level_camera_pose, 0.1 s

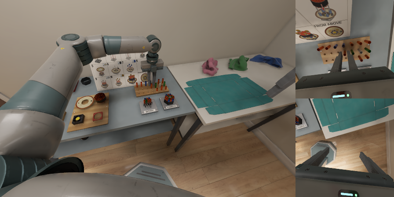R 498 246 226, 0 100 0, 98 0 -19, 128. L 25 454 535, 0 100 0, 97 0 23, 20. Base. Head 11 49. Camera 511, 0 75 66, 100 0 0
R625562306500600500598500481128 L506614384500600500597500523020 B500500500 E500500

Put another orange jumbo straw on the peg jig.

L506614384500600500597500523012
